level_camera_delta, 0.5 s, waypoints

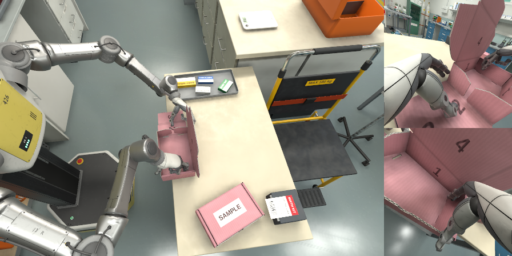R -93 915 289, -13 98 -17, 98 16 15, 104, tips 9 -11 132, 26 112 135, 13 114 135, -10 43 71. L -58 944 532, -17 56 -81, -95 11 28, 79, tips 11 -6 131, 25 -100 136, 7 -101 135, -11 -43 71. Base. Camera 1728, 0 88 48, 100 0 0

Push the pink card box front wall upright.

R504505485496505496492t500503501i499500500m483496501r500500500 L499515503501501495516t497516498i500500500m500500500r500500500 B500500500
